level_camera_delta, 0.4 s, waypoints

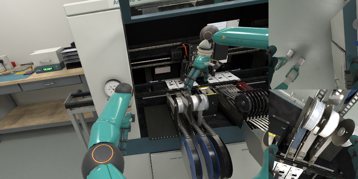R 265 376 678, -14 99 5, -82 -8 -57, 126, tips 0 -75 146, 12 74 147, -12 74 147. L -109 515 491, -13 99 -9, 16 11 98, 126, tips 0 73 147, 12 -74 147, -12 -74 147. Camera 574, -7 48 88, 99 14 0

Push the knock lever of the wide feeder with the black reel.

R476522587505525516500 L506458454500500500500t500501499
